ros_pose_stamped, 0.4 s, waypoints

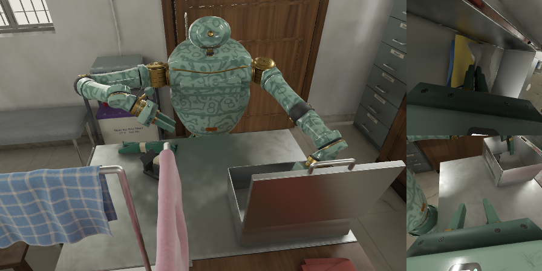R 482 -158 196, 7 82 -57, 99 1 14, 40. L 759 233 79, 30 -46 -84, 6 -87 50, 4. Base. Camera 1332 -43 769, -81 0 -59, 2 100 -3
right_pose: {position: {x: 0.4817, y: -0.1578, z: 0.1963}, orientation: {x: -0.602, y: -0.652, z: -0.366, w: 0.282}}
right_gripper: {position: 0.0400}
left_pose: {position: {x: 0.7590, y: 0.2328, z: 0.0792}, orientation: {x: 0.956, y: 0.070, z: 0.139, w: 0.250}}
left_gripper: {position: 0.0041}
base: {forward: 0.0000, left: 0.0000, turn_left: 0.000}

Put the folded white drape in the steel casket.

right_pose: {position: {x: 0.4816, y: -0.1577, z: 0.1963}, orientation: {x: -0.602, y: -0.652, z: -0.366, w: 0.282}}
left_pose: {position: {x: 0.7587, y: 0.2356, z: 0.0724}, orientation: {x: 0.956, y: 0.070, z: 0.139, w: 0.250}}
base: {forward: 0.0000, left: -0.0001, turn_left: 0.000}
